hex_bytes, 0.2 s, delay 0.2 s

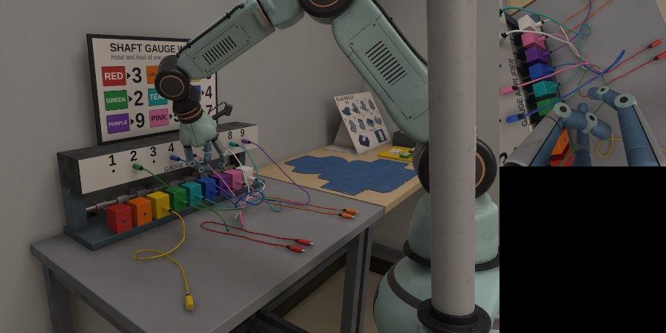R -92 258 937, 27 86 43, 5 43 -90, 27, tips 0 29 102, 15 9 147, -15 9 146. Base. Camera 1295, 0 27 96, 100 -1 0

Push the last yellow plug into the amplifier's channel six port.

86694A7DD7808D1B5FD04800800800800800800800800800800800800
